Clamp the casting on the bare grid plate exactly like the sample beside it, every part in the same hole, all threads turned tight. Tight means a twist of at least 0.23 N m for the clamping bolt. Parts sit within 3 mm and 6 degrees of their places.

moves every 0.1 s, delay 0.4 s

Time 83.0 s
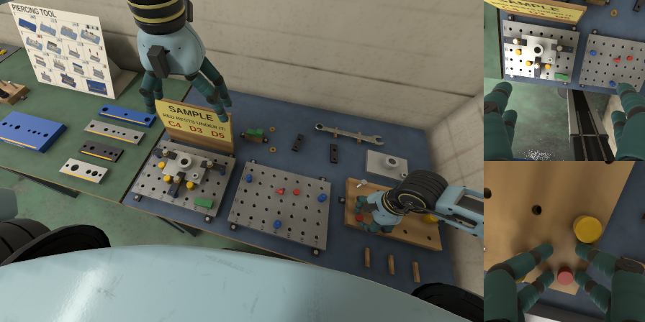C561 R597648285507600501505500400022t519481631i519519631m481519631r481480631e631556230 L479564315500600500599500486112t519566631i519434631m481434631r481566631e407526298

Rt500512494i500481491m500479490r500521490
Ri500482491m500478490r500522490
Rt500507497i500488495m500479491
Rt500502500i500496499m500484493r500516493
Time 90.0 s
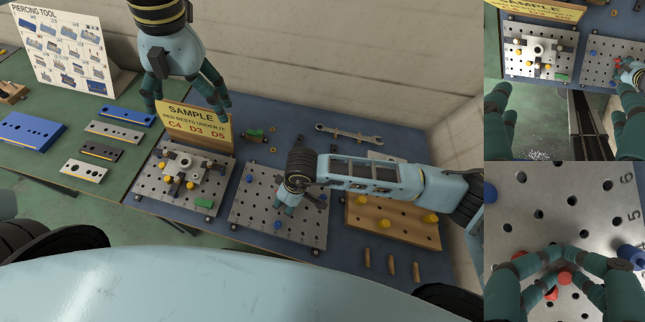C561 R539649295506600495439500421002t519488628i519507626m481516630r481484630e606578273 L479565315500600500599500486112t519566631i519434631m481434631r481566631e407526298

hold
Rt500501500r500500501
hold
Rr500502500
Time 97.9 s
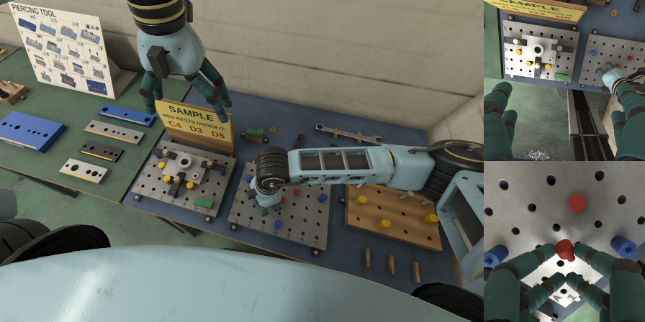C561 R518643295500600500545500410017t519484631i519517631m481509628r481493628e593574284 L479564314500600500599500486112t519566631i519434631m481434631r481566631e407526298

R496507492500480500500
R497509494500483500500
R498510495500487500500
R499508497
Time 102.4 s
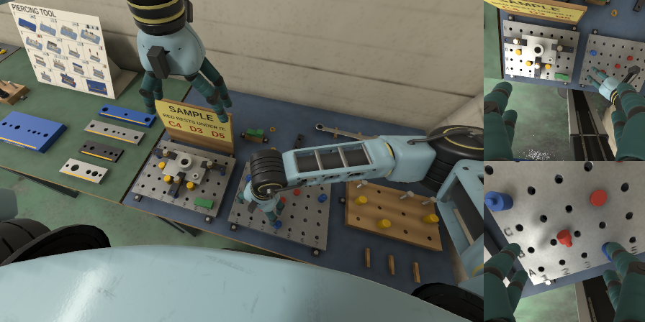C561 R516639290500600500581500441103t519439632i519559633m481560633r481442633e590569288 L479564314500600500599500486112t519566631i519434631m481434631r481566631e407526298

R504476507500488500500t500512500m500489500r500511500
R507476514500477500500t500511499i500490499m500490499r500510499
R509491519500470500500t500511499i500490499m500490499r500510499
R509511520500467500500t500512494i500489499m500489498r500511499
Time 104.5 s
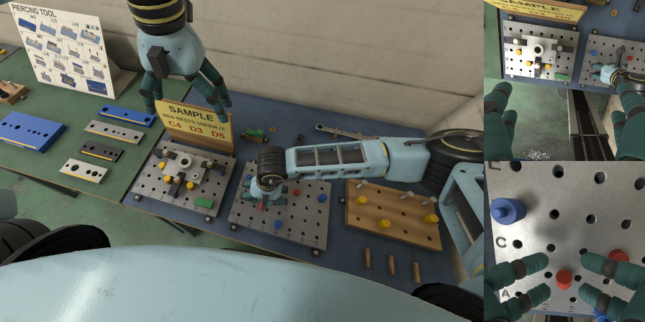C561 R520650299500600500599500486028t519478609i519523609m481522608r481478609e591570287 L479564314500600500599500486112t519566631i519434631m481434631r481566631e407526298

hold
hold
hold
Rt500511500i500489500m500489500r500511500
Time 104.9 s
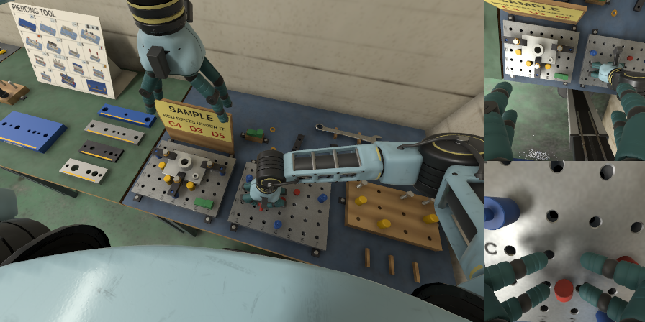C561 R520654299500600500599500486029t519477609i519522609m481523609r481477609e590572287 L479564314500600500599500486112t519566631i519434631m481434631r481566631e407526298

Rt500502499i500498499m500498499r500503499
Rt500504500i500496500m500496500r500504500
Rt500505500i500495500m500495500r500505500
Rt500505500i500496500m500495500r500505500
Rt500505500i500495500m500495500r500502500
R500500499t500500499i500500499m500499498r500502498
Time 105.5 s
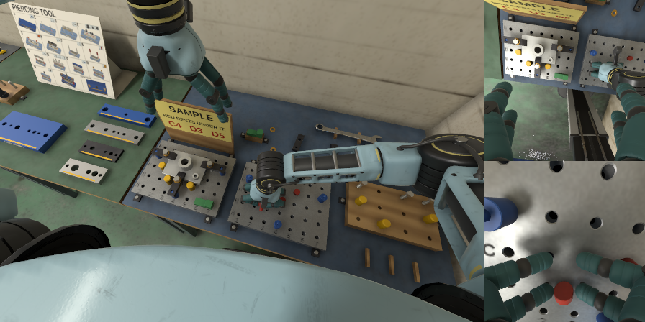C561 R520654299500600500599500486018t519483610i519517609m481518609r481482609e590573286 L479564314500600500599500486112t519566631i519434631m481434631r481566631e407526298

Rt500501498i500498498m500496497r500504497
hold
hold
hold
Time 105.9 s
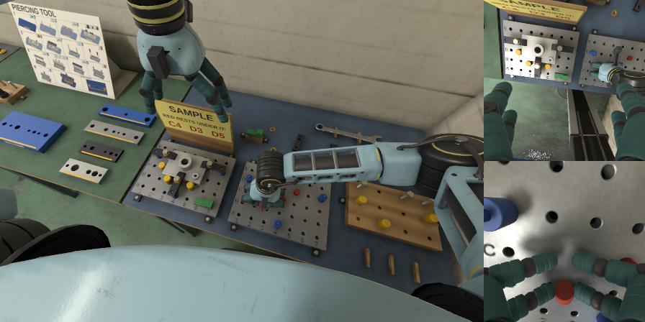C561 R520654299500600500599500486011t519487609i519514609m481516610r481484610e590573286 L479564314500600500599500486112t519566631i519434631m481434631r481566631e407526298

hold
hold
hold
hold
hold
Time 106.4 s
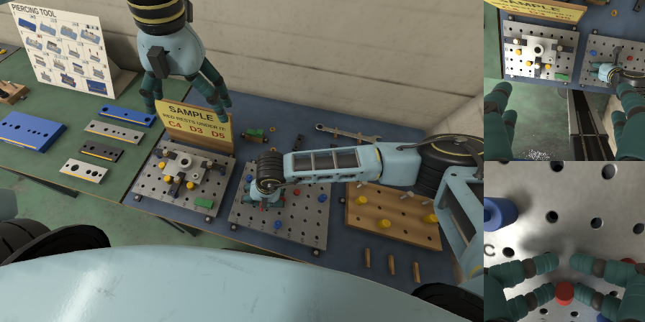C561 R520654299500600500599500486008t519488607i519512607m481516609r481484609e590573286 L479564314500600500599500486112t519566631i519434631m481434631r481566631e407526298

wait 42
R500493499
R500488499
R500483499
R501483500
R502481501500497500500
R502480503500494500500
R503479507500488500500
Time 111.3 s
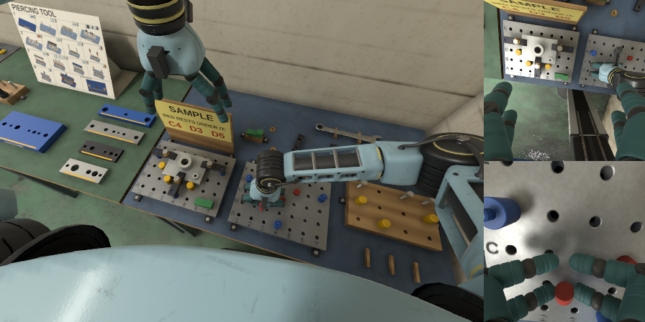C561 R519652299500600500599500486008t519488607i519512607m481516609r481484609e591572287 L479564314500600500599500486112t519566631i519434631m481434631r481566631e407526298

R503479509500484499500
R504481511500480499500
R504483511500479500500
R505485511500479500500
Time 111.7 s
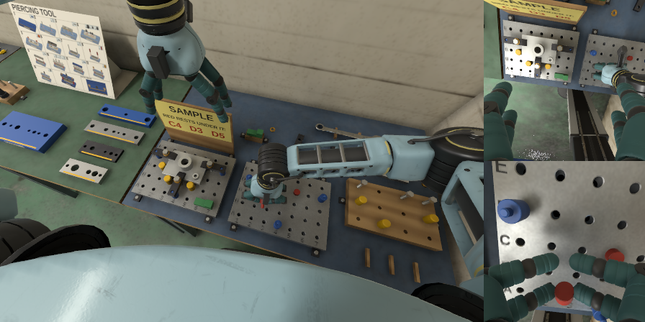C561 R520646300499600500599501489008t519488607i519512607m481516609r481484609e592569287 L479564314500600500599500486112t519566631i519434631m481434631r481566631e407526298

R505486511500480500500
R505486511500480500500
R505487511500479500500
R505488511500479500500e500488502
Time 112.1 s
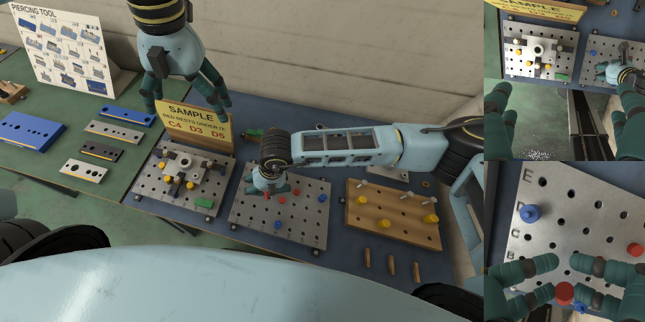C561 R521639304500600500599500511008t519488607i519512607m481516609r481484609e593564288 L479564314500600500599500486112t519566631i519434631m481434631r481566631e407526298

R505489510500479500500
R505490510500480500500
R505492509500480500500
R505496508500482500500
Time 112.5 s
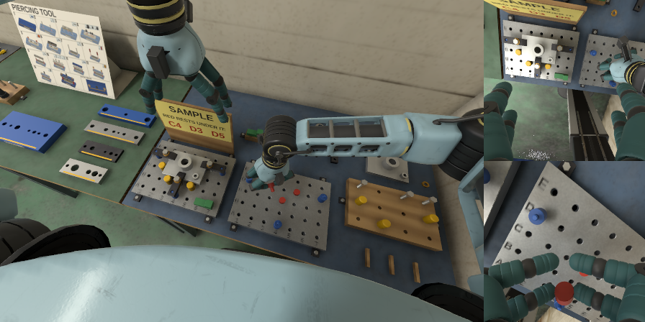C561 R523634308500600500593500536008t519488607i519512607m481516609r481484609e594560288 L479564314500600500599500486112t519566631i519434631m481434631r481566631e407526298

R504501506500485500500
hold
R501502501500496500500
hold
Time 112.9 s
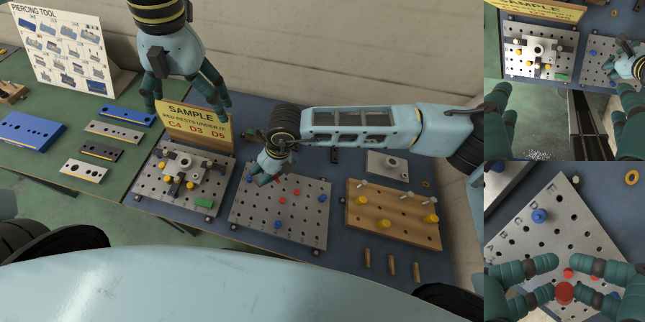C561 R524631312500600500581500559008t519488607i519512607m481516609r481484609e595556289 L479564314500600500599500486112t519566631i519434631m481434631r481566631e407526298

hold
hold
R500498499506500505500
R500497499511500510500
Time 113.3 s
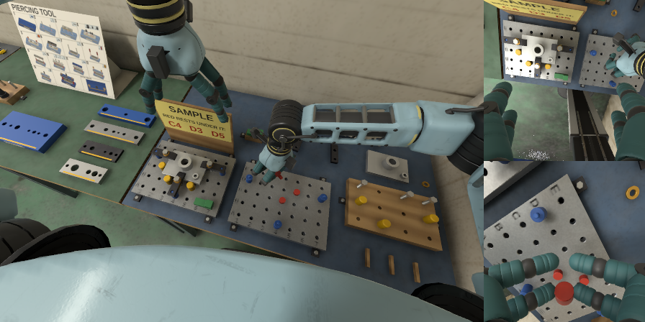C561 R525631314500600500572500569008t519488607i519512607m481516609r481484609e595556289 L479564314500600500599500486112t519566631i519434631m481434631r481566631e407526298

R501496499515500514500
R501496499516500515500
R501495499516500516500
R500495499516500516500
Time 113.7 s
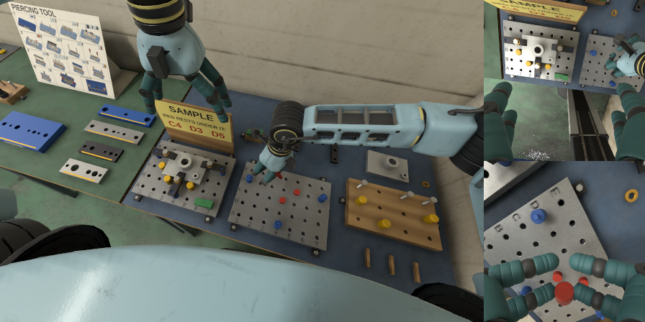C561 R525631314497600503572500570008t519488607i519512607m481516609r481484609e596556288 L479564314500600500599500486112t519566631i519434631m481434631r481566631e407526297

R500496499516500515500
R500496498516500515500
R500496498516500515500
R500495498516500516500
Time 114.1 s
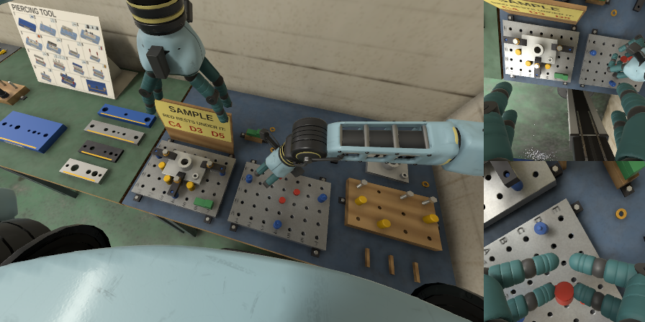C561 R525629315478595523572500570008t519488607i519512607m481516609r481484609e606557281 L479564314500600500599500486112t519566631i519434631m481434631r481566631e407526298

R501495498516500516500
R501496497515500515500
R500497497513500513500e512519469
R498497497511499511500e508528466
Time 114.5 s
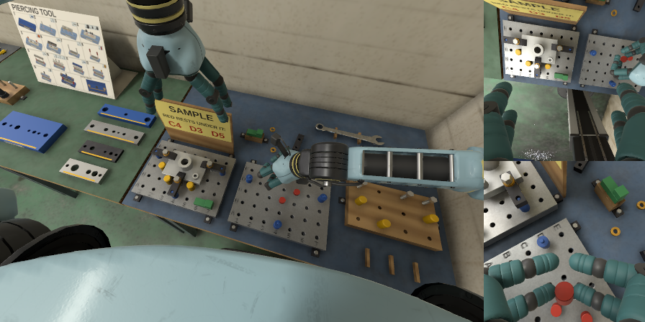C561 R524628315462583540572499569008t519488607i519512607m481516609r481484609e614561272 L479564314500600500599500486112t519566631i519434631m481434631r481566631e407526298

R497497497510499510500e503542455
R499498497510500510500e497552443
R503499498511501510500e490553435
R506501499512501510500e486545437
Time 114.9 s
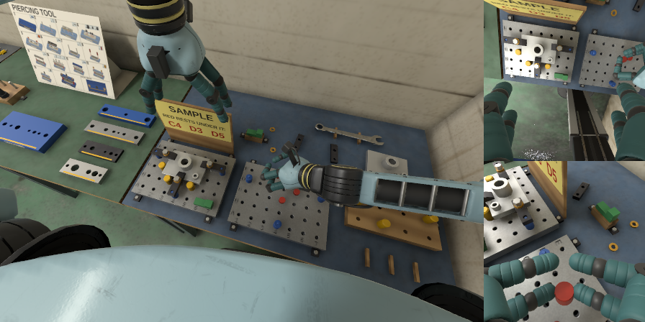C561 R524626315448567553572500569008t519488607i519512607m481516609r481484609e620567261 L479564315500600500599500486112t519566631i519434631m481434631r481566631e407526298

R506505499513502510500e484534446
R505510499512502510500e483526457
R503516499508501508500e484520469
R501520499504501504500
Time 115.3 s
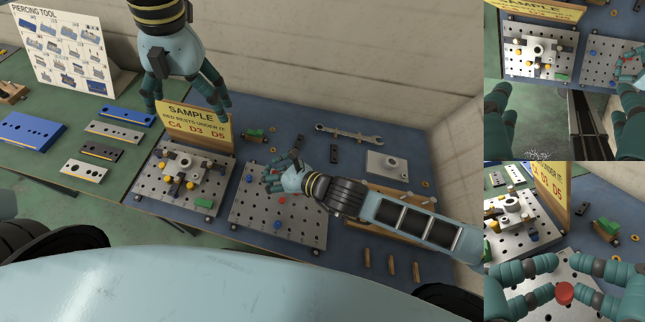C561 R523625314440554560571501570008t519488607i519512607m481516609r481484609e620583243 L479565315500600500599500486112t519566631i519434631m481434631r481566631e407526298

R500522500
R500523499501501500500e488512492
R500522499e489511493
R500520499e490509495
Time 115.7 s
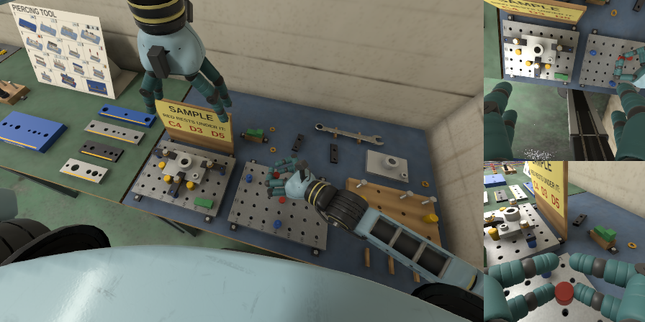C561 R525629315436539566571500570008t519488607i519512607m481516609r481484609e615593227 L479564315500600500599500486112t519566631i519434631m481434631r481566631e407526298

R500514499e493506498
hold
hold
hold
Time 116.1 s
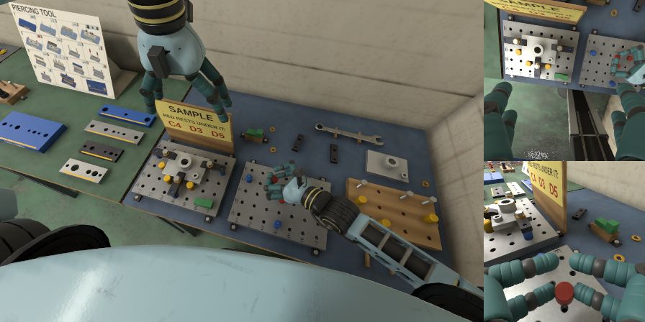C561 R525637315436538567572500569008t519488607i519512607m481516609r481484609e611597224 L479564315500600500599500486112t519566631i519434631m481434631r481566631e407526298

hold
R499500499
R499501500
R499502500
R499502500e496503499
R499503500e495504498
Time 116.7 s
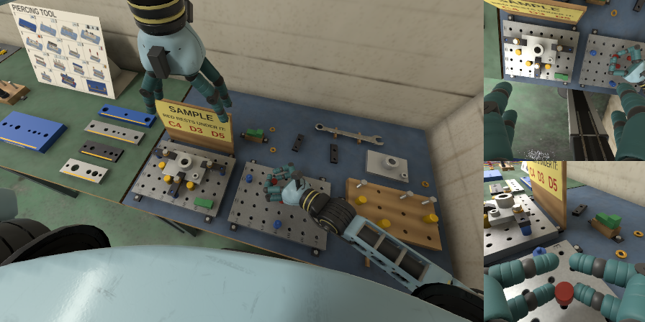C561 R525640315436538567572500569008t519488607i519512607m481516609r481484609e609599223 L479565315500600500599500486112t519566631i519434631m481434631r481566631e407526298

R499504499e496504498
R499505499e497503499
R500505499e497502499
R500505499e497502499
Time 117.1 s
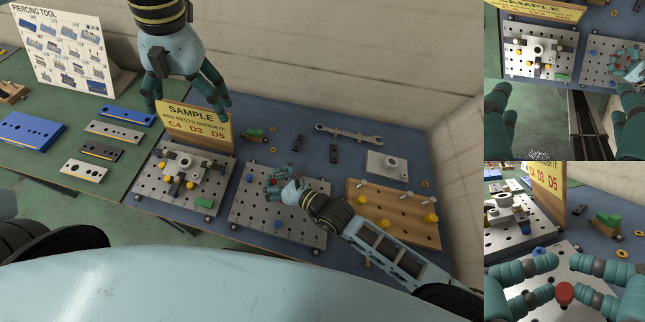C561 R524640315436538567572500569008t519488607i519512607m481516609r481484609e609599223 L479565315500600500599500486112t519566631i519434631m481434631r481566631e407526298

R500506499e497502499
R500506499e498503500
R500505499e498502500
R500505499e498502500
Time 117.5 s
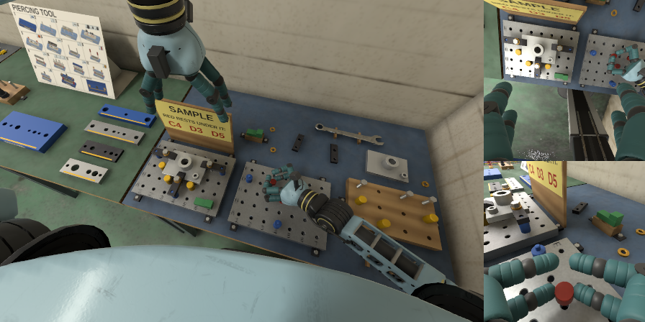C561 R524642315436538567572500569008t519488607i519512607m481516609r481484609e607600222 L479564315500600500599500486112t519566631i519434631m481434631r481566631e407526298

R500505499e497502500
R500506499e498502500
R500505499e498502500
R500504499e498501501
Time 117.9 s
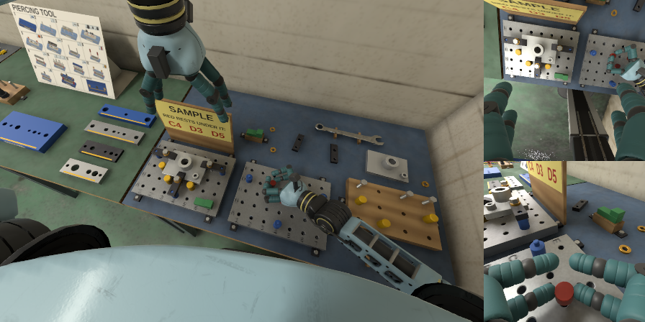C561 R524644315436538567572500569008t519488607i519512607m481516609r481484609e606601222 L479564315500600500599500486112t519566631i519434631m481434631r481566631e407526298

Re499501500
hold
hold
hold
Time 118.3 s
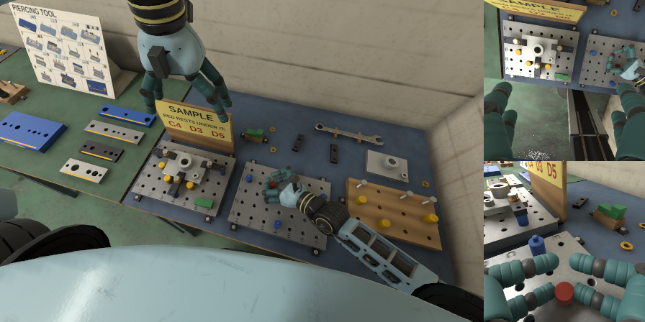C561 R524646315436538567572500569008t519488607i519512607m481516609r481484609e605602222 L479564315500600500599500486112t519566631i519434631m481434631r481566631e407526298

hold
Rt500498500i500502500m500498498r500502498
Rt500494501i500506501m500502499r500498499
Rt500491502i500509502m500506500r500494500
Rt500492501i500509502m500507500r500494500
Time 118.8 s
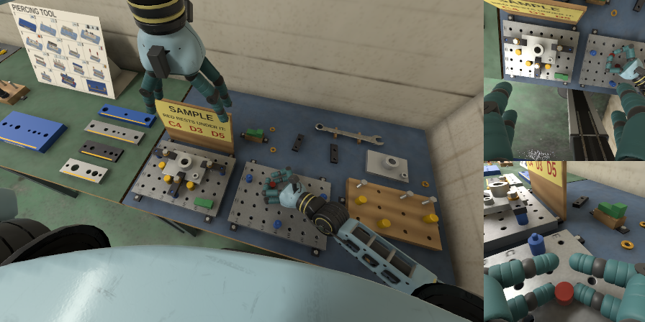C561 R524647315436538567572500569008t519488607i519512607m481516609r481484609e605602222 L479564315500600500599500486112t519566631i519434631m481434631r481566631e407526298

Rt500495501
hold
Rm500501500
hold
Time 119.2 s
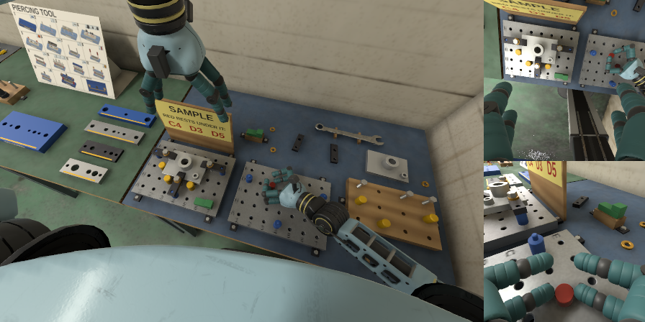C561 R524647315436538567572500569020t519481609i519518608m481519608r481481609e605602222 L479564315500600500599500486112t519566631i519434631m481434631r481566631e407526298

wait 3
R500499499
R502497496
R505493493
R508490490
R509488489
R507482492
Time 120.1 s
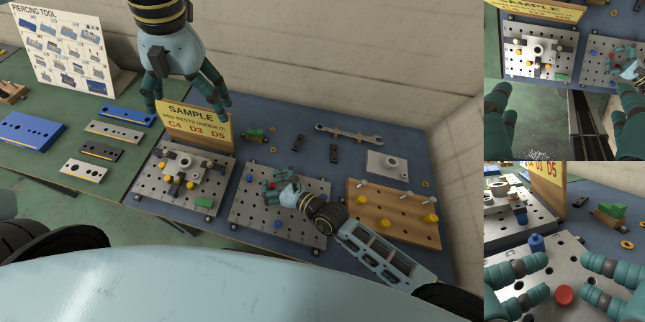C561 R524647315436538567572500569028t519478609i519523609m481523609r481477609e605602222 L479564315500600500599500486112t519566631i519434631m481434631r481566631e407526298

R504473495
R501466498
R499463499
R499464500499500499500
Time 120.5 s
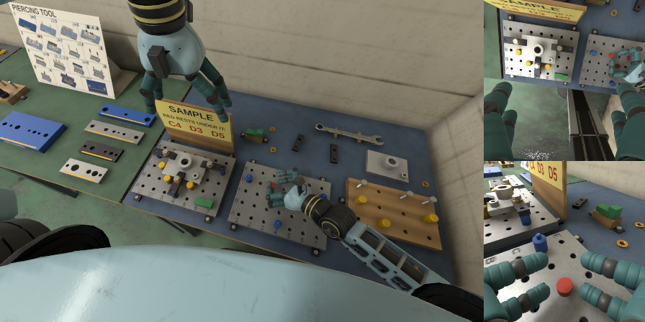C561 R527643312436538567572500569028t519478609i519523609m481523609r481477609e607599219 L479564315500600500599500486112t519566631i519434631m481434631r481566631e407526298

R499468500497500497500
R498475501493500493500
R496485502489500489500
R496492503485500486500
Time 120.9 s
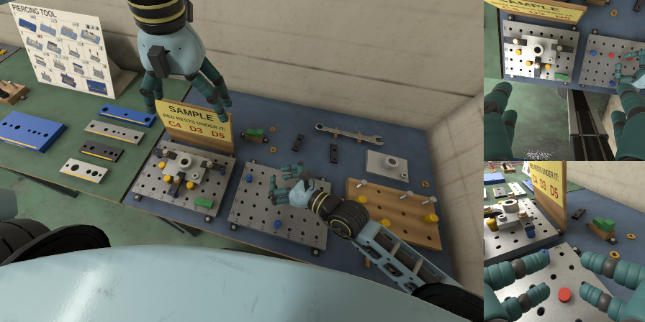C561 R528632311436539567572500569028t519478609i519523609m481523609r481477609e609597215 L479564315500600500599500486112t519566631i519434631m481434631r481566631e407526298

R496496503484500484500
R497497503483500484500
R497498503483500484500
R497499502483500484500
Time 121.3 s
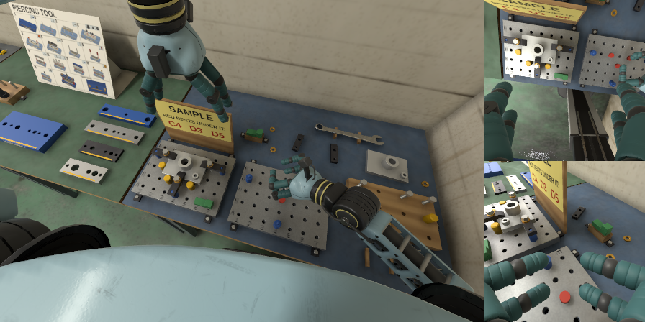C561 R527624312440551562572500569028t519478609i519523609m481523609r481477609e608599217 L479564315500600500599500486112t519566631i519434631m481434631r481566631e407526298

R497500502483500484500
R497500501483500483500
R497499501483500483500
R497499501483500484500e479494551
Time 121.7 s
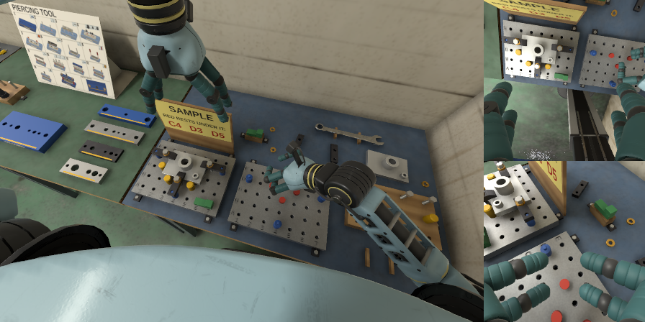C561 R526624313453573549572500569028t519478609i519523609m481523609r481477609e603604229 L479564315500600500599500486112t519566631i519434631m481434631r481566631e407526298

R497499501483499484500e485485552
R498499501483499484500e489478552
R499499501483500484500e490474550
R499500501483500484500e488474545
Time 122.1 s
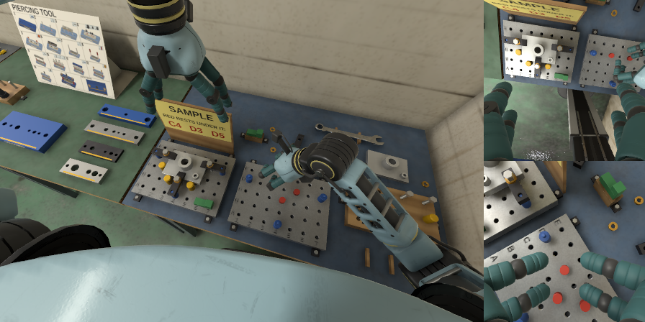C561 R526625314469589533572500569028t519478609i519523609m481523609r481477609e595606246 L479564315500600500599500486112t519566631i519434631m481434631r481566631e407526298

R500500501484500485500e486476539
R500499500489500489500
hold
hold
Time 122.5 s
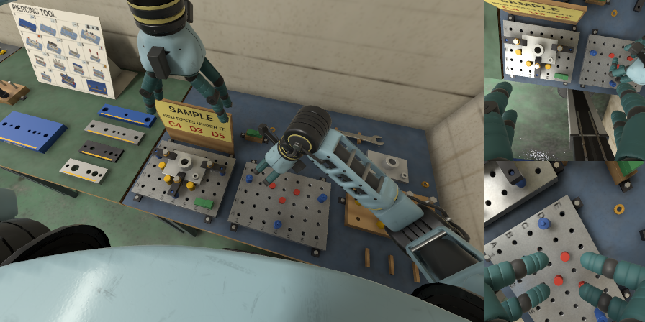C561 R525625314488598513572500569028t519478609i519523609m481523609r481477609e591600264 L479565315500600500599500486112t519566631i519434631m481434631r481566631e407526298

hold
hold
hold
Rt500496505i500503505m500503505r500497505
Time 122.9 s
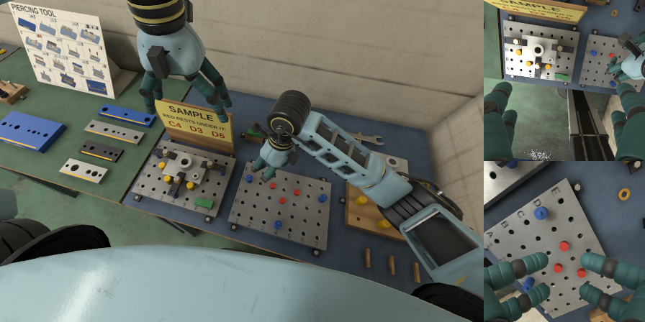C561 R525625314500600500572499569028t519478609i519523609m481523609r481477609e587594274 L479564314500600500599500486112t519566631i519434631m481434631r481566631e407526297

Rt500485515i500515516m500515516r500485516
Rt500471521i500531522m500531522r500469522
Rt500463517i500536518m500536518r500464518
Rt500473508i500531508m500531508r500469508
hold
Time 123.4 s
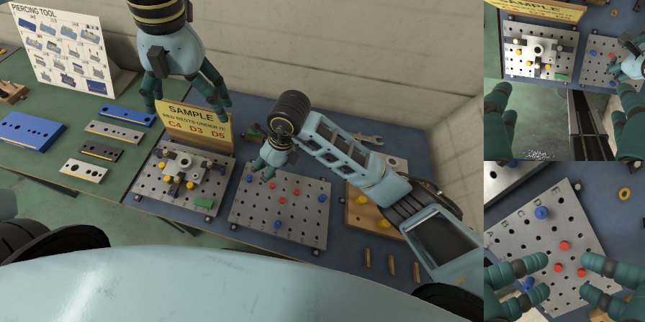C561 R525625314500600500572500570030t519477610i519523610m481523609r481477610e586594274 L479564314500600500599500486112t519566631i519434631m481434631r481566631e407526298

Rt500494499m500508500
hold
Rt500501499i500496500m500495500r500504500
R506500498t500512500i500487500m500488500r500512500e508494501
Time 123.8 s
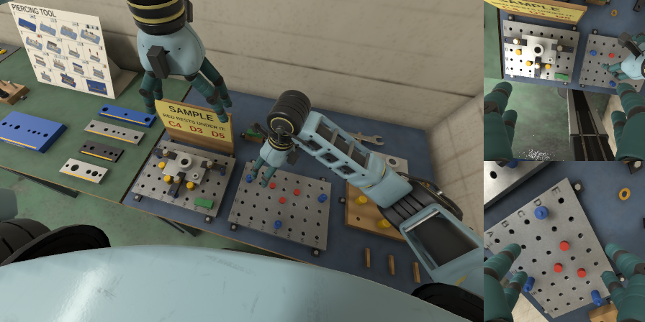C561 R525625314500600500572500570101t519440632i519558632m481558631r481442632e586594274 L479564314500600500599500486112t519566631i519434631m481434631r481566631e407526298

R513501496r500512500e518490499
R526503492t500512500i500488500m500489500r500511500e532484495
R537504489t500511500i500489500m500489500r500511500e542479489
R547505486t500511500i500488500m500489500r500512500e549475481
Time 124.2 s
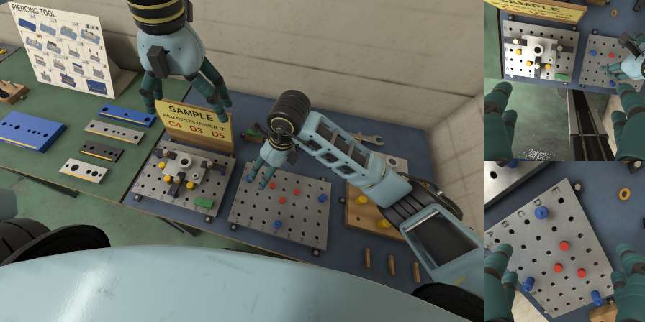C561 R525625314500600500572500570111t519436631i519564631m481564631r481436631e586594274 L479564314500600500599500486112t519566631i519434631m481434631r481566631e407526298

R554506484t500511500i500488500m500489500r500511500
R558507484t500511500i500489500m500489500r500511500
R559507483t500511500i500488500m500489500r500511500
R558507484499500500500t500511500i500488500m500489500r500511500
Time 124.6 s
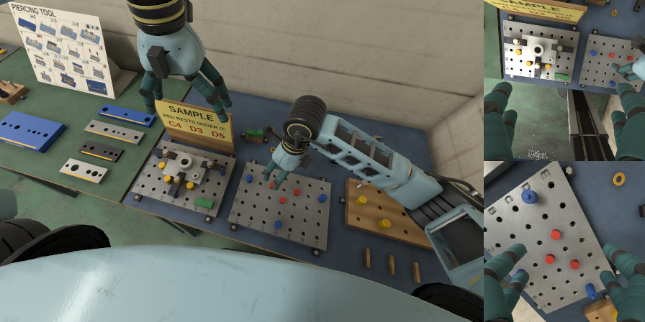C561 R535626311500600501572499570081t519452631i519549631m481550631r481450631e596589272 L479564314500600500599500486112t519566631i519434631m481434631r481566631e407526298

R558507483t500512500i500488500m500488500r500512500
R558507484t500505500i500495500m500489500r500511500
R558507484t500505500i500495500m500495500r500505500
R557507483i500498499m500498499
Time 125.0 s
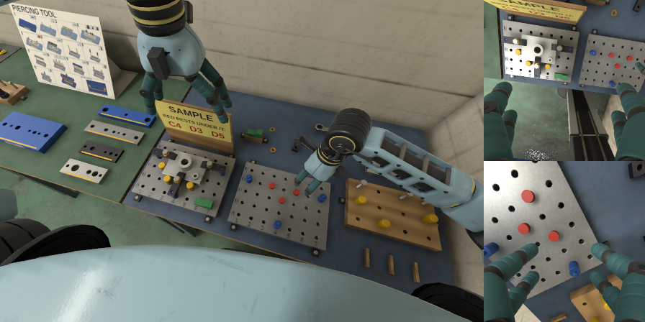C561 R555629306500600501572500570054t519465631i519536631m481537631r481463631e613582260 L479565314500600500599500486112t519566631i519434631m481434631r481566631e406526298

R557508483500499499500t500507498i500491498m500493498r500507498
R554510484t500502499i500497499m500496499r500504499
R548512486i500499500m500498500r500502500
R536514490500500500500t500498501
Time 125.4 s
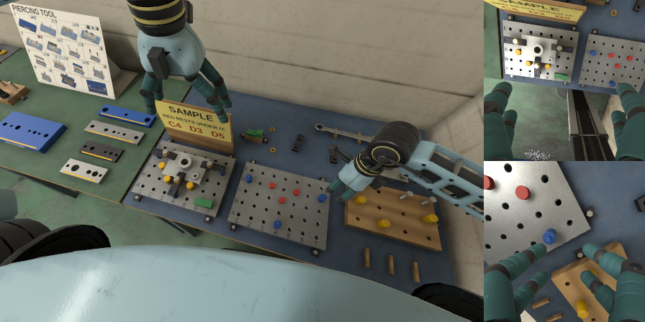C561 R576632301499600500572500570038t519474632i519528631m481527632r481473631e625572244 L479565315500600500599500486112t519566631i519434631m481434631r481566631e406526298

R523516493
R511512496
hold
hold
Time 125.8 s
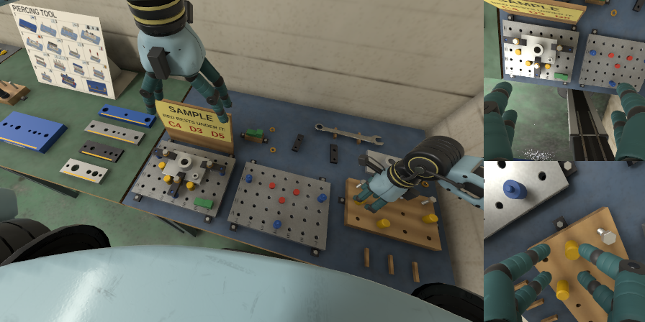C561 R595636296500600500571500570030t519477630i519524630m481524631r481476631e630560232 L479565315500600500599500486112t519566631i519434631m481434631r481566631e406526298

hold
hold
hold
hold
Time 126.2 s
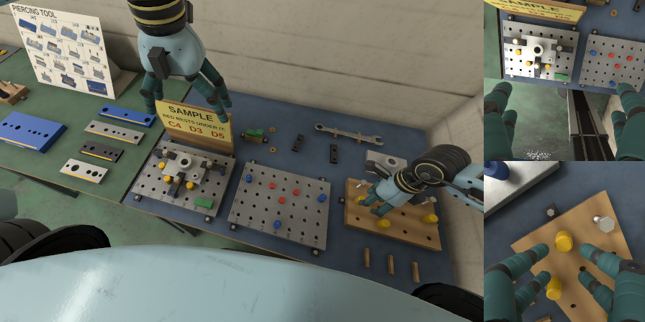C561 R599640294499600500571500570032t519476631i519524631m481524631r481476631e630558229 L479565315500600500599500486112t519566631i519434631m481434631r481566631e406526298

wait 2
R499506499
R499512498
R499516498
R499516498
hold
R499504499
hold
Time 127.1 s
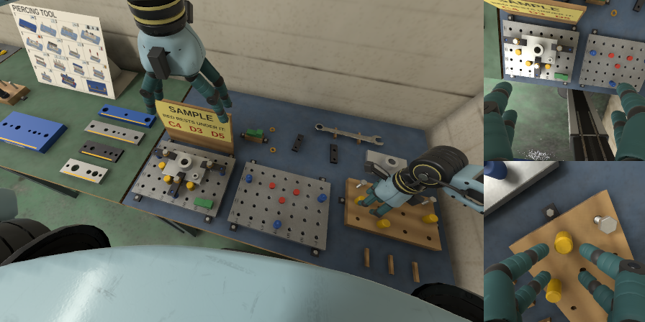C561 R599642294500600500571500570032t519476631i519524631m481524631r481476631e630559230 L479565315500600500599500486112t519566631i519434631m481434631r481566631e407526298

R499500499
hold
Rt500506500i500495500m500495500r500506500
Rt500503500i500498500m500498500r500503500
